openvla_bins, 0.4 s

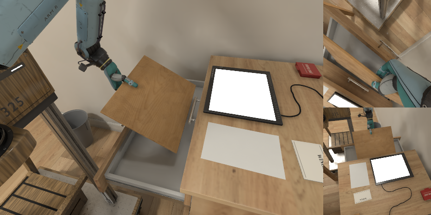R -111 -84 779, 95 29 -10, -16 73 67, 3, tips 16 38 124, 20 56 125, 4 56 125, -12 54 122, -26 51 109. Camera 1290, -3 -76 -65

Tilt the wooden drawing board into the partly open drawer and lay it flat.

167 158 140 126 131 126 0 128 128 128 128 128 128 128 128 128 128 128 128 128 128 128
